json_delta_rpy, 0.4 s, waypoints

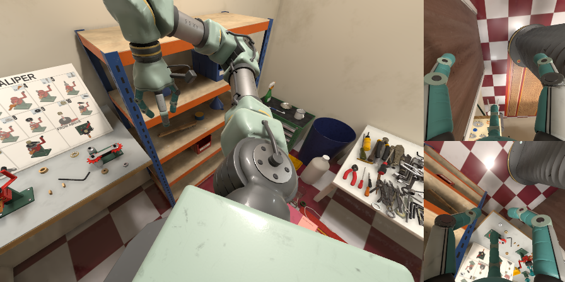R 327 -363 236, 0 0 -100, 26 96 0, 55, tips 0 -35 147, 30 18 147, -31 18 147. L 326 354 244, 0 1 -100, 0 -100 -1, 142, tips 0 82 147, 71 -41 147, -71 -41 147. Base. Head -68 46. Camera 67 -77 506, 25 -65 -72, -93 -37 1

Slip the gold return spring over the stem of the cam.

{"right": {"position": {"x": 0.2, "y": 2.7, "z": 0.9}, "rotation": {"roll": -0.1, "pitch": 0.1, "yaw": 0.0}, "grip": 0.39, "thumb": {"thumb_x": 0.0, "thumb_y": -0.2, "thumb_z": 0.1}, "index": {"index_x": -0.3, "index_y": 0.6, "index_z": -0.1}, "middle": {"middle_x": 0.2, "middle_y": 0.1, "middle_z": -0.4}}, "left": {"position": {"x": 0.1, "y": 2.6, "z": -0.9}, "rotation": {"roll": -0.1, "pitch": 0.0, "yaw": 0.0}}, "base": {"forward": 6.5, "left": -2.8, "turn_left": -2.5}, "head": {"pan": 0.1, "tilt": 0.0}}
